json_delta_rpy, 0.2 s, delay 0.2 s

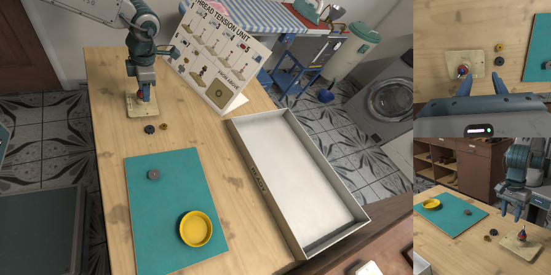R 590 210 124, 1 0 -100, 11 -99 0, 45. Camera 562 -274 598, 32 50 -81, 94 -24 23

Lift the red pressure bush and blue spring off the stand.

{"arm": {"position": {"x": -1.7, "y": 13.7, "z": -8.6}}}
